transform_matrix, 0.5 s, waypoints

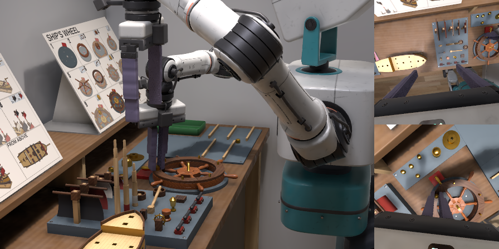R 471 -58 43, 9 -8 -99, -71 -70 -1, 14. L 380 290 289, 0 0 -100, 0 -100 0, 128. Base. Camera 1 1392 584, 25 -93 -27, -97 -26 -1
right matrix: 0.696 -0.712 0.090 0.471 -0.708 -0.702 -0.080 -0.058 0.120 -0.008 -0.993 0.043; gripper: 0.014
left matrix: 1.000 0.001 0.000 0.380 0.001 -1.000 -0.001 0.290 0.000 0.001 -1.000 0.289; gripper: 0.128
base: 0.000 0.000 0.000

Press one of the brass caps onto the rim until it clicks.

right matrix: 0.697 -0.712 0.084 0.471 -0.707 -0.702 -0.086 -0.058 0.120 0.000 -0.993 0.041; gripper: 0.024
left matrix: 1.000 0.002 0.000 0.380 0.002 -1.000 -0.001 0.290 0.000 0.001 -1.000 0.289
